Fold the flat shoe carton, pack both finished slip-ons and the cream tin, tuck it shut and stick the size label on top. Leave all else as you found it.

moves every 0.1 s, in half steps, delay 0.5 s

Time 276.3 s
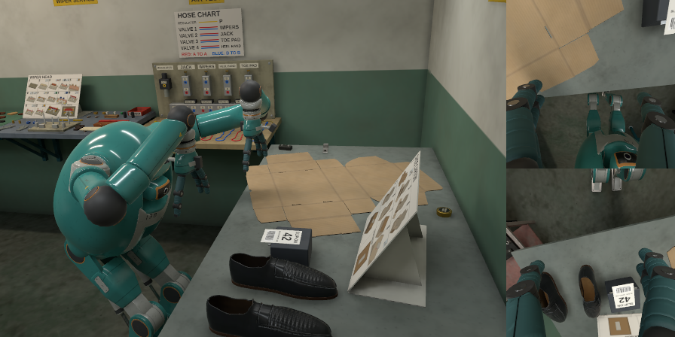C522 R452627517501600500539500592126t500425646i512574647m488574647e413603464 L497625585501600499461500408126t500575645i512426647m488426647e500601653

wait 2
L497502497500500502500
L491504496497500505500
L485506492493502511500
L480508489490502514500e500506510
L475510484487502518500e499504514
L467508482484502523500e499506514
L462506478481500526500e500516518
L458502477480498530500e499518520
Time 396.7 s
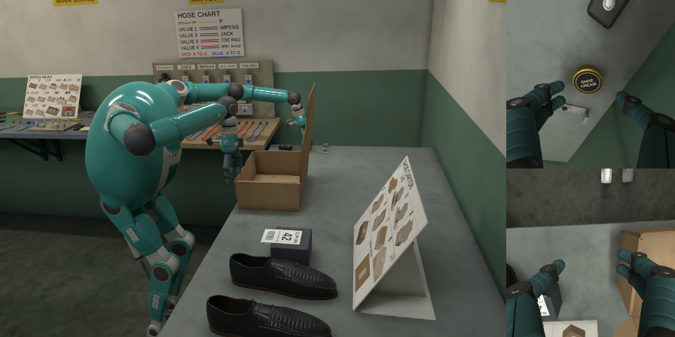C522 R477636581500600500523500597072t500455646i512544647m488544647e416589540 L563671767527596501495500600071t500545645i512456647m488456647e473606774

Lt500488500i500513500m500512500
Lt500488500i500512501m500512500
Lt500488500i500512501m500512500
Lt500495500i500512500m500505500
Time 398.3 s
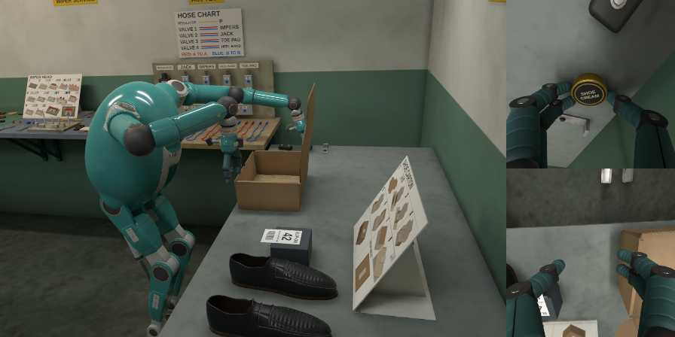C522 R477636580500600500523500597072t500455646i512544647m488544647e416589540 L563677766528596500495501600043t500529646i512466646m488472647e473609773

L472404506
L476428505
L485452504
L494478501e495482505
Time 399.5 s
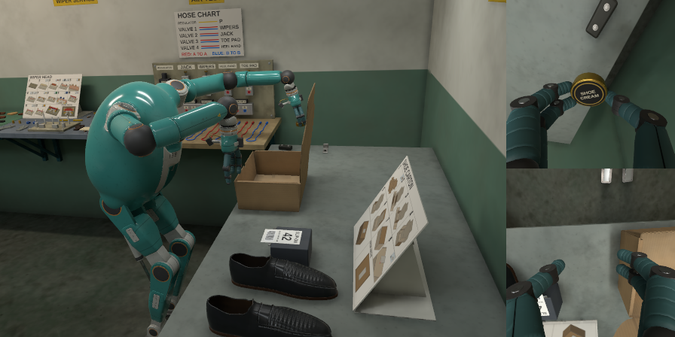C522 R477636581500600500523500597072t500455646i512544647m488544647e416589540 L555645769528596501495500600040t500527645i512468646m488473646e466592784

L449488397498468510500
L449486395496466509500
L452488394496464509500e530498462
L454490392498462508500
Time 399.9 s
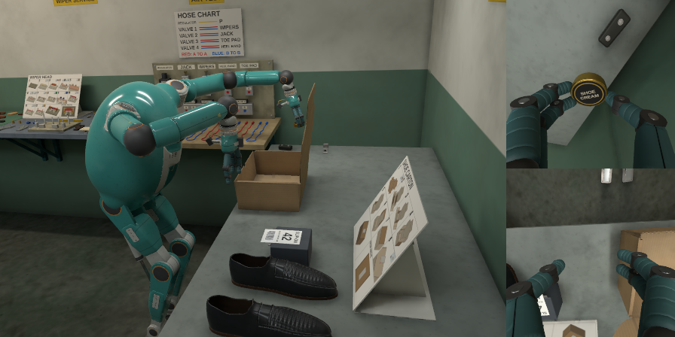C522 R477636581500600500523500597072t500455646i512544647m488544647e416589540 L550643757524597504482501598040t500527645i512468646m488473646e467591783

L459494389501458504500
L465500389504452501500
L470502386504450499500
L473506384505448497500e542494403
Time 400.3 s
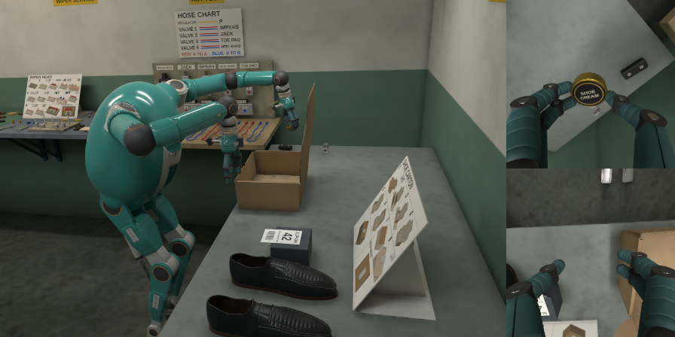C522 R477636581500600500523500597072t500455646i512544647m488544647e416589540 L538640734517598507458501591040t500527645i512468646m488473646e472591777

L475508383507446498500e536474394
L475508383507446496500e530468384
L478514390507448496500e520476385
L482544413507458496500e511506404
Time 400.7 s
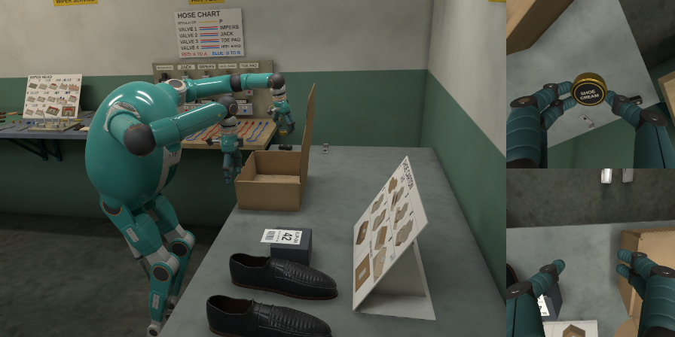C522 R477636581500600500523500597072t500455646i512544647m488544647e416589540 L530639710512598513431499572040t500527645i512468646m488473646e482594761

L488578441505472497500e504536433
L493602471500486498500e500554467
L498608491e498558489
L498596500498500500500e497552495
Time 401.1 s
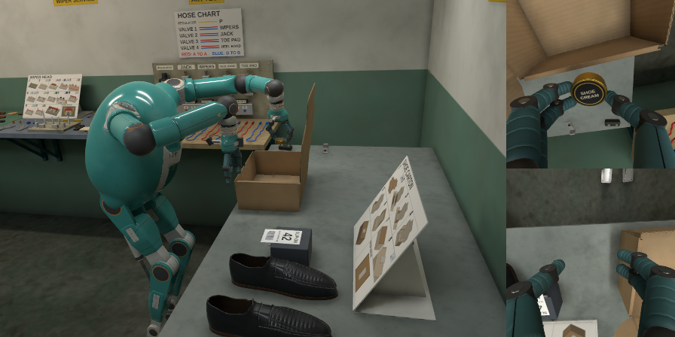C522 R477636581500600500523500597072t500455646i512544647m488544647e416589540 L525641687509597522410498543040t500527645i512468646m488473646e487589742

L498578500e495542495
L500550500e497524497
L498538501
L500528502
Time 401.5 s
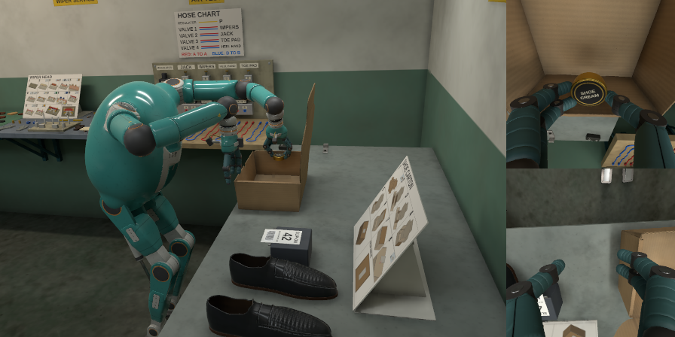C522 R477636581500600500523500597072t500455646i512544647m488544647e416589540 L522659674506596527402500521040t500527645i512468646m488473646e488598726

L500522500
L500516500
hold
hold
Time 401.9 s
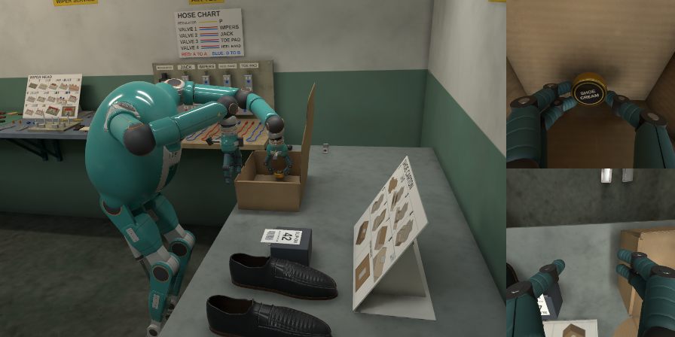C522 R477636581500600500523500597072t500455646i512544647m488544647e416589540 L522674673506596527402500522040t500527645i512468646m488473646e487605725

hold
L498512500501500502500t500487497i500508500m500508499
Lt500496499i500503500m500503500
Lt500501500i500499500m500499500
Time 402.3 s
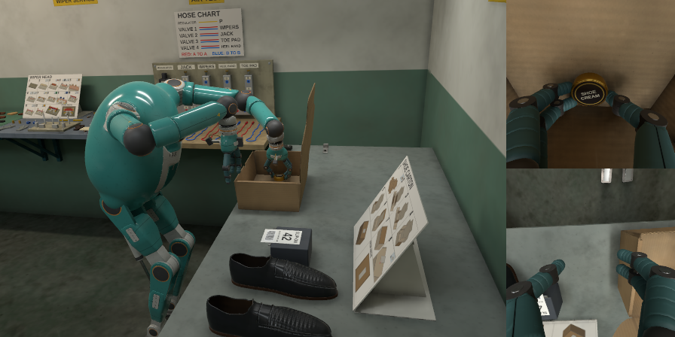C522 R477636581500600500523500597072t500455646i512544647m488544647e416589540 L522676674507596527402501521039t500528645i512469645m488474646e487606725

L498510500t500502500i500498500m500498500
L498494500t500503500i500496501m500497500
L498470500t500499500i500498501m500499500
L502438500t500505500i500494501m500493500
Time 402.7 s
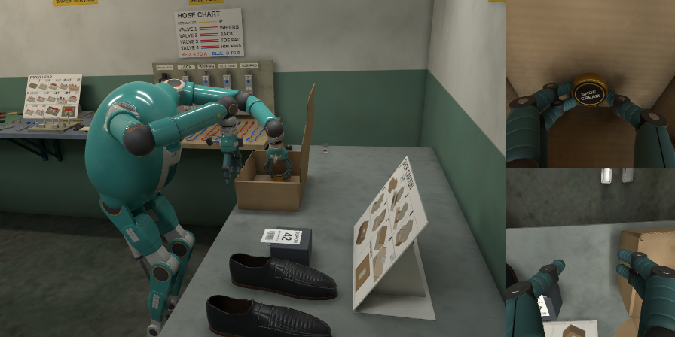C522 R477636581500600500523500597072t500455646i512544647m488544647e416589540 L522676674507596527402501521040t500528645i512469645m488474646e487606725

L502414500
L500404500t500513500i500488501m500486500
L502398500t500504500i500497500m500495500e503442505
L502396500t500508500i500493500m500491500e502440500
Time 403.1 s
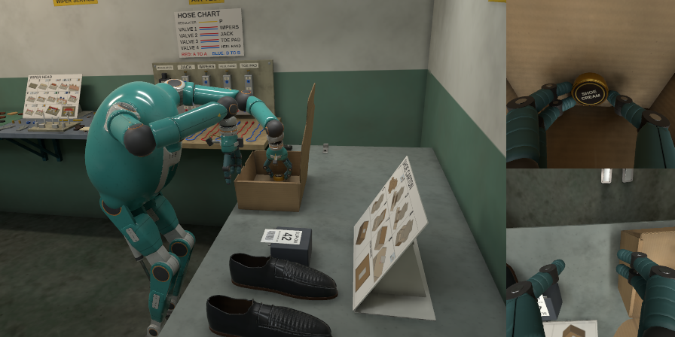C522 R477636581500600500523500597072t500455646i512544647m488544647e416589540 L522675674506596527402500521045t500532645i512466645m488472646e487606725

L500402502500504502500t500504500i500498500m500495500e499440504
L486438505497528503500t500507500i500496500m500493500e497458522
L473476510492550506500t500504500m500496500e495480544
L468494513490560508500t500505500i500496500m500495500
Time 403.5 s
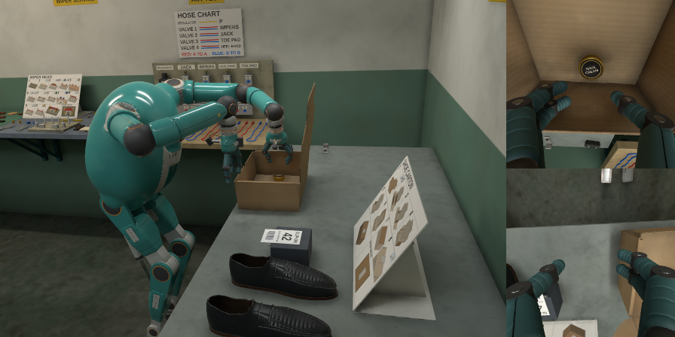C522 R477636581500600500523500597072t500455646i512544647m488544647e416589540 L522653673506596527402500521064t500540645i512458646m488461646e488594727

L470494513490562508500
L470494511488564507500t500505500i500496500m500495500
L469494511488562507500t500503500m500497500
L469494511490562508500t500504500i500496500m500496500
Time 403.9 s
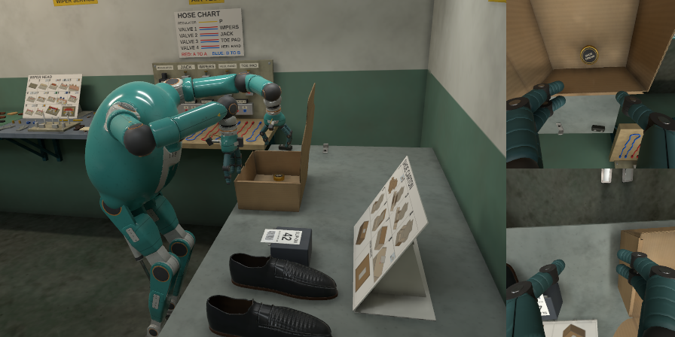C522 R477636580500600500523500597072t500455646i512544647m488544647e416589540 L519639674509597522409499540074t500546645i512455646m488455646e488585732

R501500502t500498500i500502500m500502500 L470494511490562508500
R504500519502500499500 L472494512490562508500t500504500i500495500m500496500
R507498541504502499500t500495500i500504500m500504500 L470492511490562508500t500502500i500497500m500498500e488498540
R509498566506502499500i500504500m500504500 L470494511490562508500t500504500i500496500m500496500
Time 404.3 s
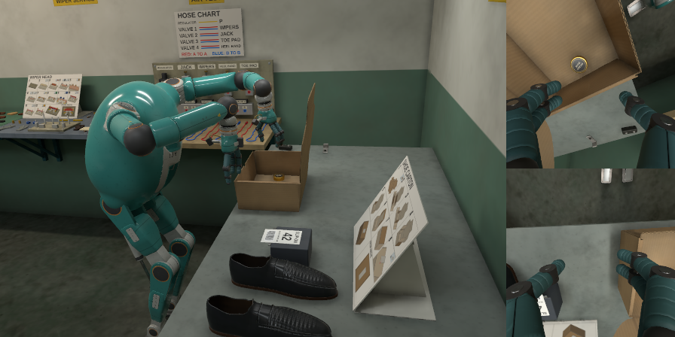C522 R477636581500600500523500597072t500455646i512544647m488544647e416589540 L513638677511599511434499575082t500550645i512451646m488451646e487585741

R512498585506502499500t500496500i500504500m500504500 L472494512490562508500t500502500i500498500m500498500
R515496598507504498500t500494500i500506500m500506500 L475494510490556508500t500504500i500496500m500496500
R516496603509504498500t500496500i500504500m500504500 L480496507492544506500i500498500
R514498596509502498500t500493500i500507500m500507500 L485498504495532505500t500503500i500497500m500497500
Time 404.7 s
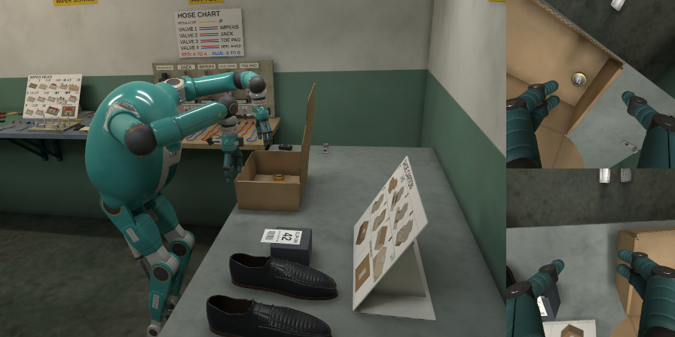C522 R478636585500600501523499597076t500453646i512546647m488546647e418589541 L505637679507600498481503598090t500554646i512447646m488447646e484586753

R511498583509502498500t500497500i500503500m500503500 L491498504497520503500
R508498562t500495500i500505500m500505500 L496498501498510500500
R507498541504502499500i500503499m500503499 L498500500
R504498519
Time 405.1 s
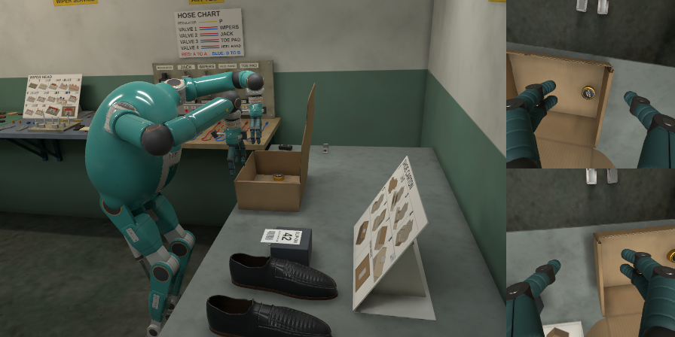C522 R481635606502600507526493596088t500447646i512552647m488552647e430593549 L499635681498599490522510597097t500558646i512443646m488444646e482587759

hold
Ri500501500m500501500
hold
hold
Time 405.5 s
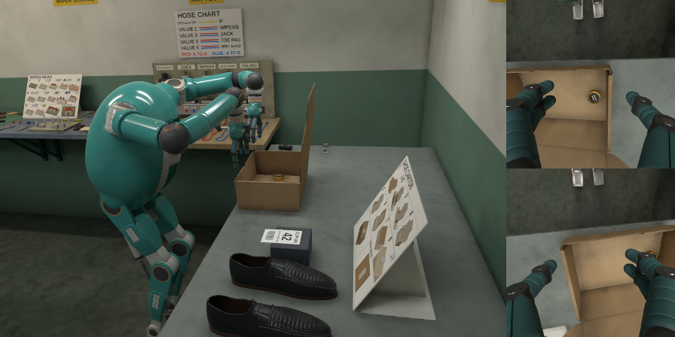C522 R484635620503599511527488596098t500442646i512557647m488557647e438594556 L498635681497599488532512594100t500559646i512442646m488442647e481588760

B500499500
B501497500
B501495500
R500502498 B501493500
B502491500
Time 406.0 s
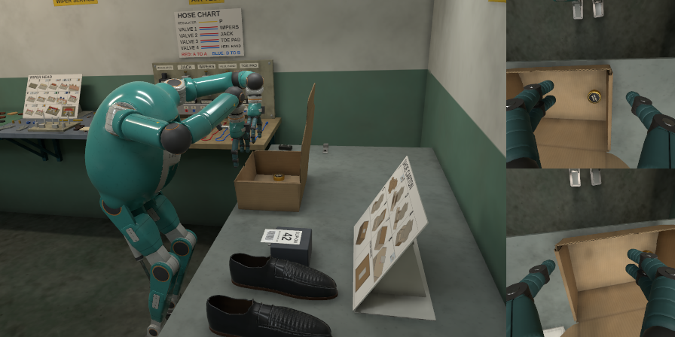C522 R484635621503599512527488595100t500441646i512558647m488558647e438594556 L498635681497599488532512594100t500559646i512442646m488442647e481588760

L500500500 B502489500
B502487500
B502486500
B503484500
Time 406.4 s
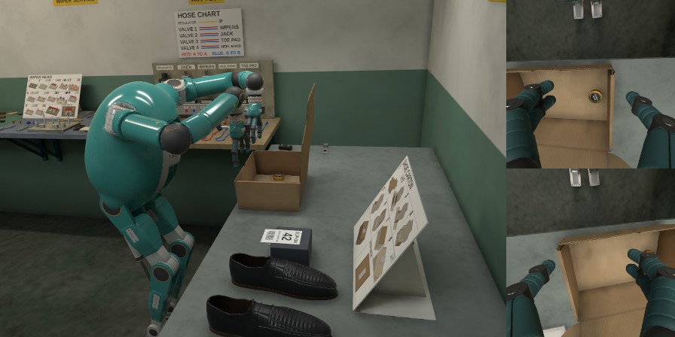C522 R484635619503599512527488595100t500441646i512558647m488558647e438594554 L498635679497599488532512594100t500559646i512442646m488442647e481588758

B504482500
B504480500
B504478500
B504476500
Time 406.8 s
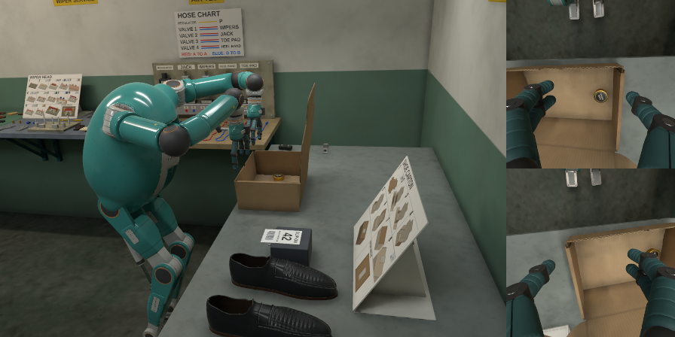C522 R483635614503599512527488596100t500441646i512558647m488558647e438594550 L498635675497599488532512594100t500559646i512442646m488442647e481588754

B504475500
B504473500
B505472500
B505471501
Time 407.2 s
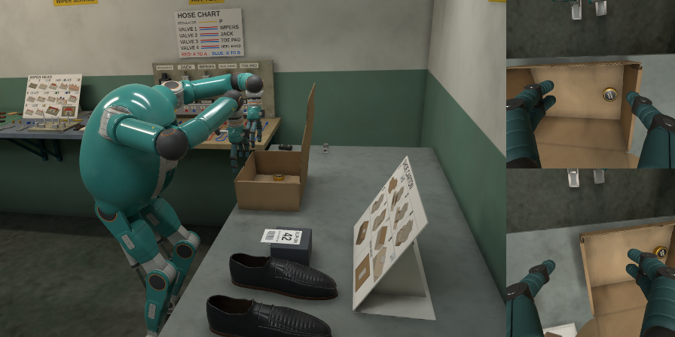C522 R483635605503599512527488595100t500441646i512558647m488558647e438594540 L498635665497599488532512594100t500559646i512442646m488442647e481588744

B505469501
B506468500
B506467500
B506466500
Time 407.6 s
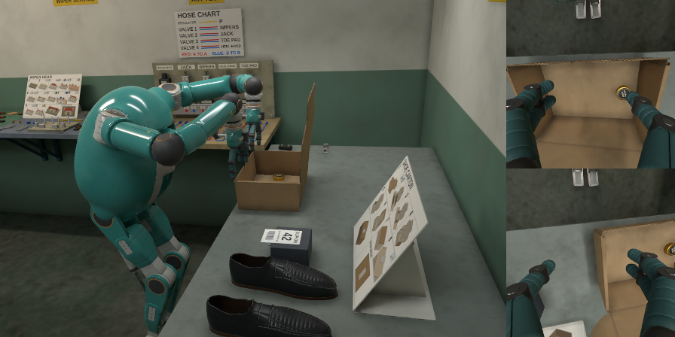C522 R482635593503599512527488596100t500441646i512558647m488558647e437594528 L497635653497599488532512594100t500559646i512442646m488442647e480588732

B506465500
B506464500
B506463500
B507462500
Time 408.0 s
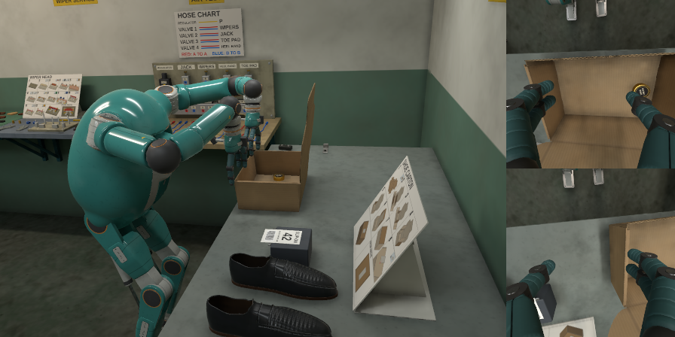C522 R482635579503599512527488596100t500441646i512558647m488558647e436594513 L496635639497599488532512594100t500559646i512442646m488442647e479588718

B507462500
B507461500
B507460500
B507460501
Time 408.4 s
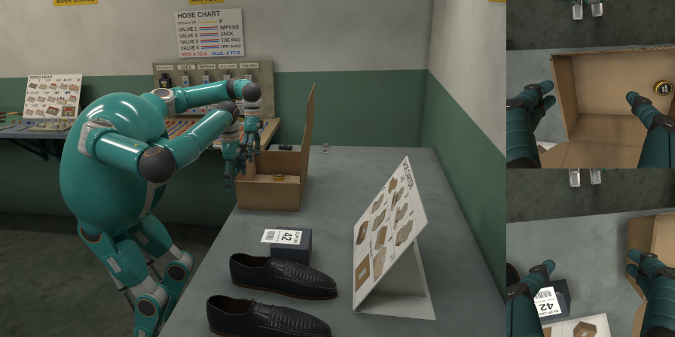C522 R481635565503599512527488596100t500441646i512558647m488558647e436594502 L495635625497599488532512594100t500559646i512442646m488442647e478588706

B507461501
B507461500
B507460500
B507460500
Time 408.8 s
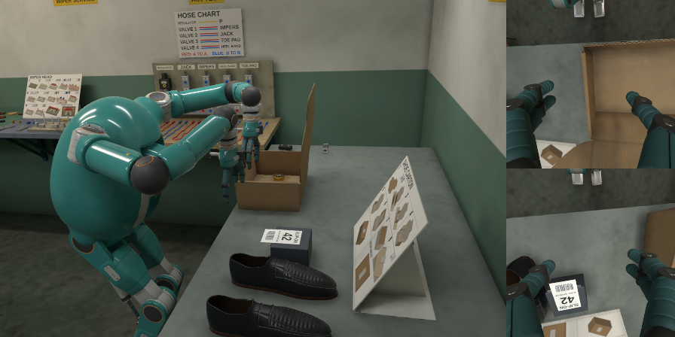C522 R480635545503599512527488596100t500441646i512558647m488558647e435594480 L494635605497599488532512594100t500559646i512442646m488442647e477588684

B507460500
B507460500
B507460500
B507461500
